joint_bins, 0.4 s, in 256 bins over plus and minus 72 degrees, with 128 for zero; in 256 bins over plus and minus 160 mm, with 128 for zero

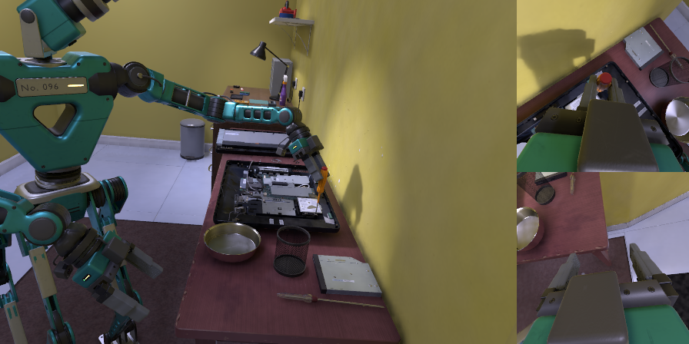R joints 83 30 -110 86 -111 20 -154, 581 -27 86, 48 57 -67, 72 -69 -6, 94. L joints 21 67 -9 77 74 -54 -11, 545 563 161, 71 -1 -71, -1 -100 0, 24. Torso joints 132. Camera 1057 -265 549, -63 68 -38, 71 70 8

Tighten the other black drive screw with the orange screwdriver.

128 128 128 128 128 128 128 255 145 122 126 102 153 108 70 0 128
